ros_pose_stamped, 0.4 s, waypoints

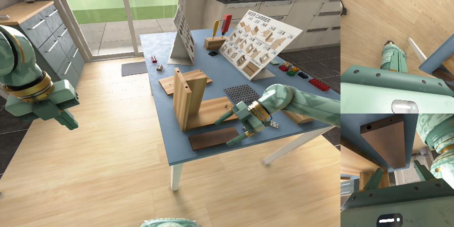R 455 -209 53, -17 68 -71, -97 -23 1, 86. L 401 280 181, 0 -1 -100, 51 -86 1, 0. Base. Head 0 50. Camera 190 0 481, 64 0 -77, 0 -100 0
right_pose: {position: {x: 0.4545, y: -0.2088, z: 0.0534}, orientation: {x: -0.726, y: 0.574, z: 0.301, w: 0.232}}
right_gripper: {position: 0.0862}
left_pose: {position: {x: 0.4010, y: 0.2803, z: 0.1810}, orientation: {x: 0.964, y: 0.264, z: 0.000, w: 0.003}}
left_gripper: {position: 0.0000}
base: {forward: 0.0000, left: 0.0000, turn_left: 0.000}
head: {pan: -0.001, tilt: 0.874}

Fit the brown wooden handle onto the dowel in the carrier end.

right_pose: {position: {x: 0.4483, y: -0.1726, z: 0.0188}, orientation: {x: -0.726, y: 0.574, z: 0.299, w: 0.233}}
left_pose: {position: {x: 0.4009, y: 0.2802, z: 0.1810}, orientation: {x: 0.964, y: 0.264, z: 0.000, w: 0.003}}
left_gripper: {position: 0.0050}
base: {forward: 0.0000, left: 0.0002, turn_left: 0.000}
